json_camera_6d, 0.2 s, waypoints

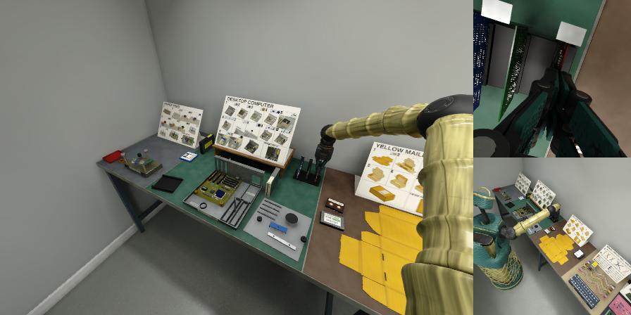R 477 66 1013, 2 82 57, 87 26 -42, 1. Base. Head -10 35. Camera 727, 0 -82 -58
{"arm": {"position": [0.477, 0.066, 1.013], "rotation": [0.497, -0.501, 0.708, 0.867, 0.264, -0.422], "gripper": 0.001}, "base": [0.000, 0.000, 0.000], "head": [-0.174, 0.612]}

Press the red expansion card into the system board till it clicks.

{"arm": {"position": [0.477, 0.064, 1.011], "rotation": [0.497, -0.501, 0.709, 0.867, 0.263, -0.422], "gripper": 0.000}, "base": [0.000, 0.000, 0.000], "head": [-0.172, 0.611]}
